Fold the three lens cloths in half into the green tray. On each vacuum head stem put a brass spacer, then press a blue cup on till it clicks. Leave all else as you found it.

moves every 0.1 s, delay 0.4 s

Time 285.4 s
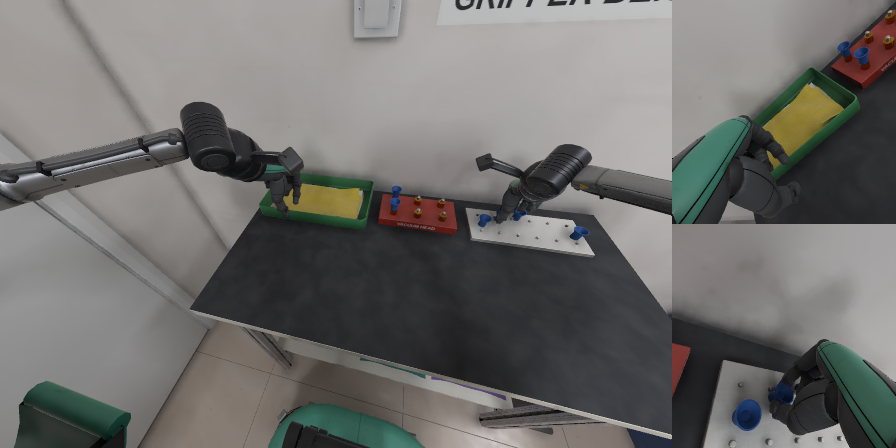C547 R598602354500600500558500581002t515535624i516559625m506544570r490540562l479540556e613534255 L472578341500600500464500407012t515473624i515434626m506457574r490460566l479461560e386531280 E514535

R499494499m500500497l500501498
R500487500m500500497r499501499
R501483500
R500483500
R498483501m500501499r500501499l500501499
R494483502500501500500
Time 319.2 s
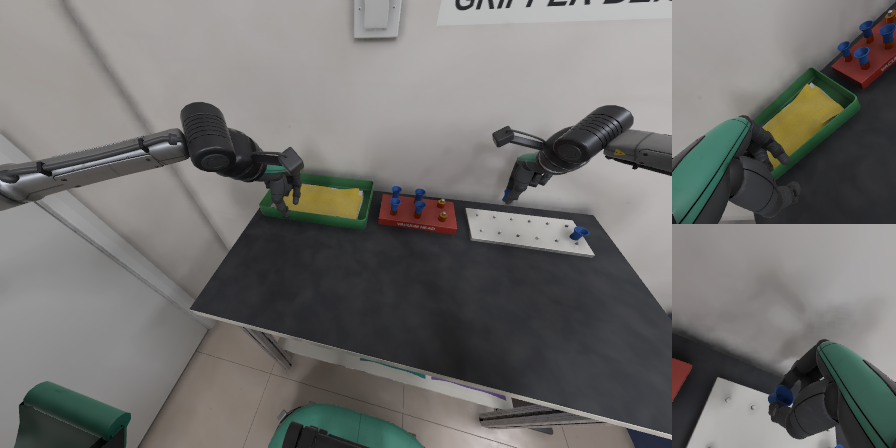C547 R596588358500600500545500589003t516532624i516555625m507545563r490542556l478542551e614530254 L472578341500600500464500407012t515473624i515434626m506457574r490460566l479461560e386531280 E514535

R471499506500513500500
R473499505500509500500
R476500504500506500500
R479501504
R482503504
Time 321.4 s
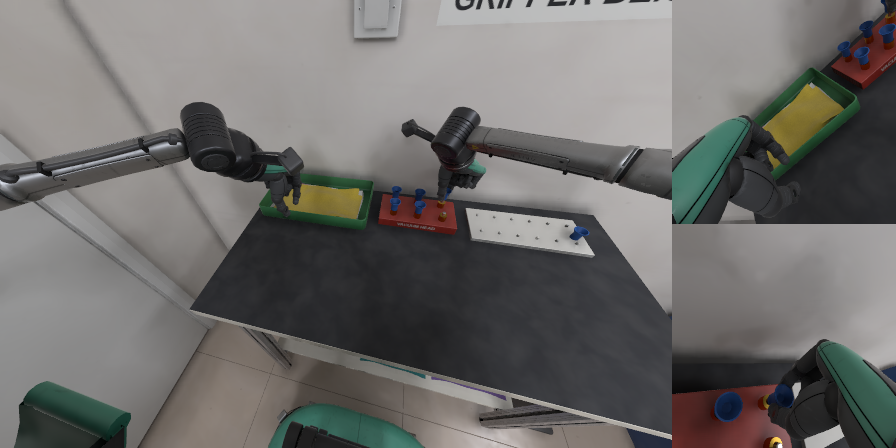C547 R564591365500600500575500566005t516530624i516556626m507545563r490542556l478542551e591531276 L472578341500600500464500407012t515473624i515434626m506457574r490460566l479461560e386531280 E514535

R500503499
R500503499
R499503500
R499503500
hold
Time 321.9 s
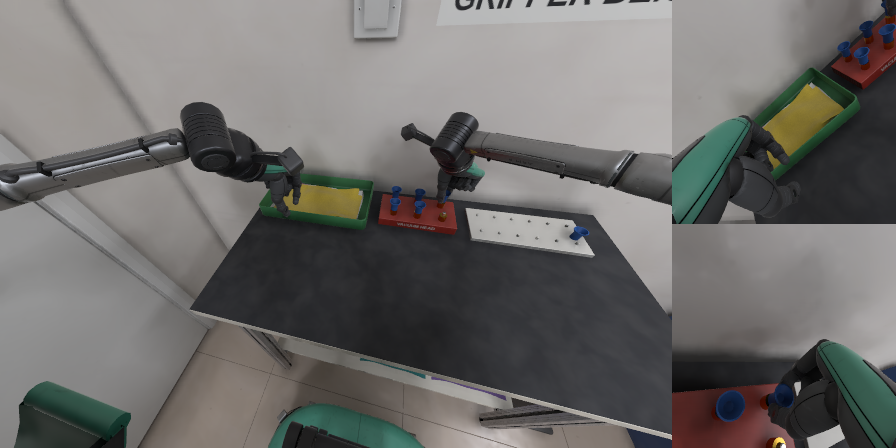C547 R564593365500600500575500566005t516530624i516556626m507545563r490542556l478542551e591532276 L472578341500600500464500407012t515473624i515434626m506457574r490460566l479461560e386531280 E514535

hold
Rt503519494i503482492m500500501r499501500l500500501
Rt504527490i505474488
R500503500t504528489i505474487
R500504500
Ri505474487m500500499l501500500
R500505500
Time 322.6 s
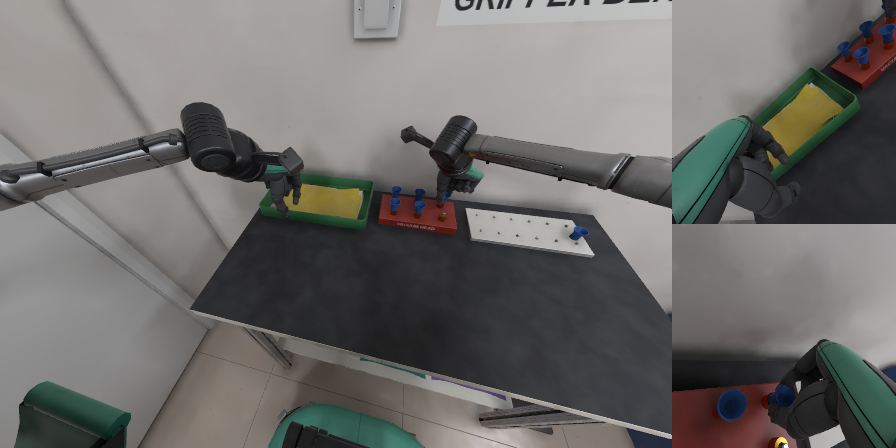C547 R564594365500600501575499566004t516531624i516556625m507545563r490543556l478542551e591533276 L472578341500600500464500407012t515473624i515434626m506457574r490460566l479461560e386531281 E514535

R500506500
hold
R500507500
hold
R500508500
hold
R500509499
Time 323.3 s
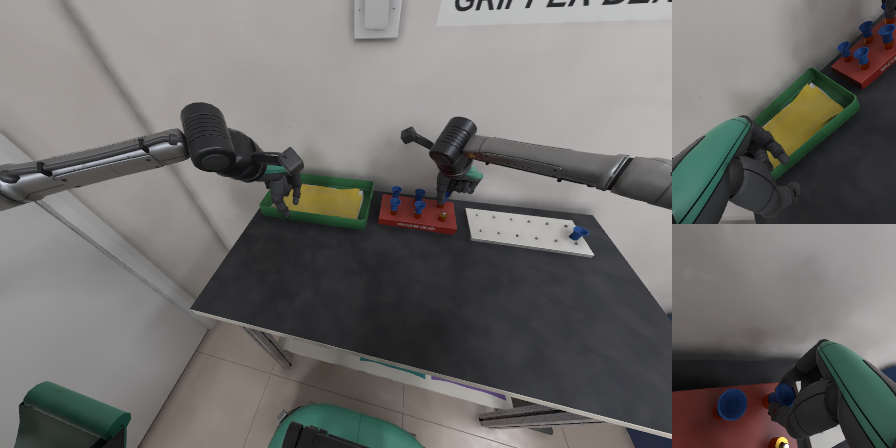C547 R564595365500600501575499566004t516532624i516556625m507545563r490543556l478542551e591533276 L472578341500600500464500407012t515473624i515434626m506457574r490460566l479461560e386531281 E514535

R500510499
hold
R500510500
R500510500
hold
hold
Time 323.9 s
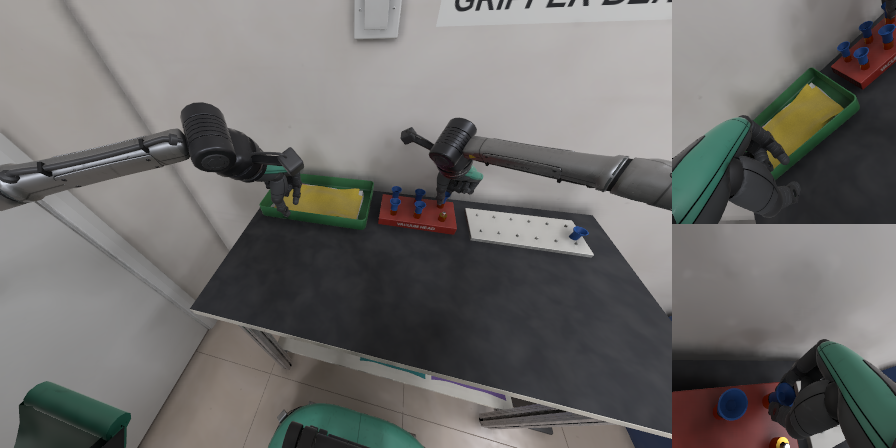C547 R564595365500600501575499566003t516532624i516556625m507545563r490543556l478542551e591533276 L472578341500600500464500407012t515473624i515434626m506457574r490460566l479461560e386531281 E514535

R500507500
R500504500
R500502500
R500500500
R500499500
R499498500
hold
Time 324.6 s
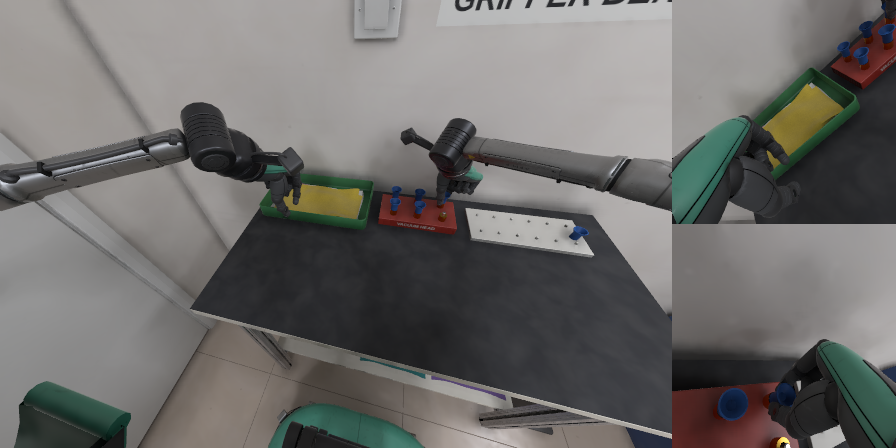C547 R564595365500600501575499566004t516532624i516556625m507545563r490543556l478542551e591533276 L472578341500600500464500407012t515473624i515434626m506457574r490460566l479461560e386531281 E514535

R499498500
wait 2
Rt501514496i502486495
Rt500501500i500499500
Rt500499500i500501500
Rt500499500i500501500
Rt501499499i500501499
Rt501498499i500502499
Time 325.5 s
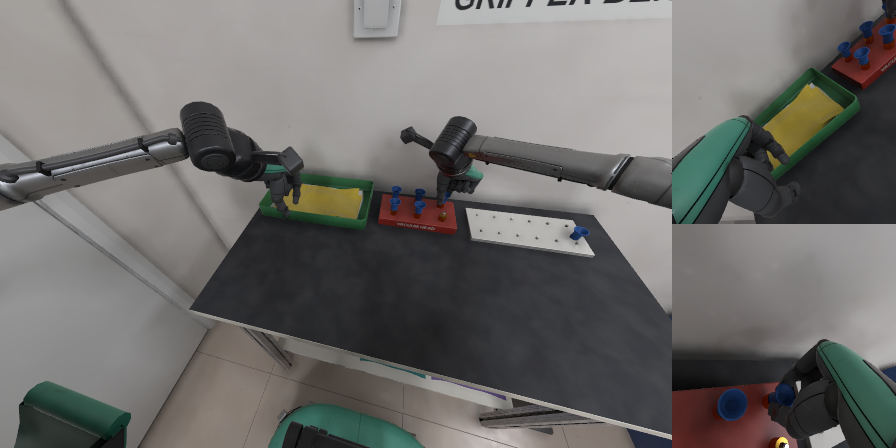C547 R564595365500600501575499566005t516531624i516557626m507545562r490543556l478542551e590533276 L472578340500600500464500407012t515473624i515434626m506457574r490460566l479461560e386531280 E514535

Rt500492500i499511499m500499504r500499502l500498502
Rt499490501i499515500r501497504l500499502
Rt499494501i499510500m500499507r500498506l501498505
Rm499500506r500500504l500500504
Rm499500506r500500502l500499502
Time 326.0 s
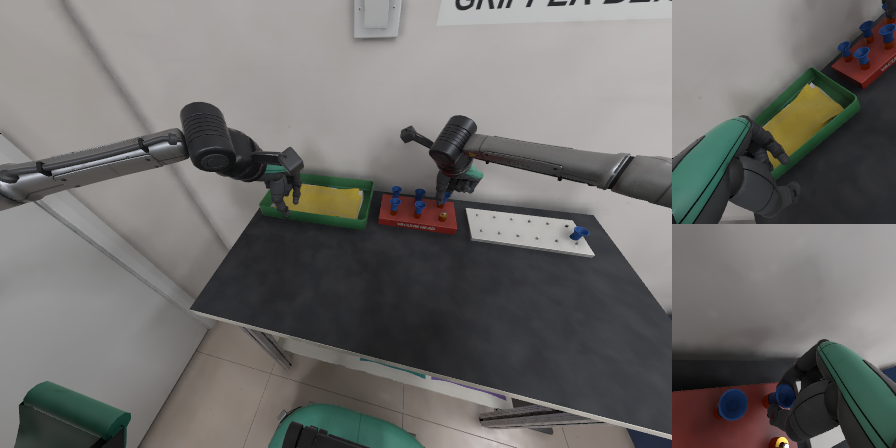C547 R564594365500600500575500566009t516528623i516560625m507545563r490543557l478542551e591532276 L472578341500600500464500407012t515473624i515434626m506457574r490460566l479461560e386531280 E514535

Rm500500504r500500502l500500502
Rr500500502
Rr500500502
Rr500500502l501500501
hold
